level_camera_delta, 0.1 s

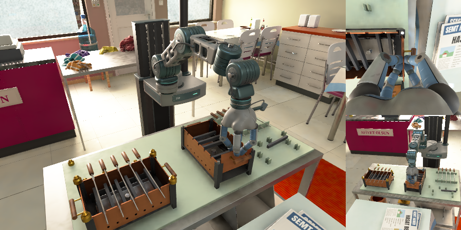R 200 473 600, 3 100 -7, -34 -6 -94, 4, tips 0 -11 157, 11 0 158, 0 12 156, -11 0 157. Base. Camera 623, -2 49 87, 100 3 0

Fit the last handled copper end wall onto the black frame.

R500524501500500500496t500514492i475498483m501479486r522498486 B500500500
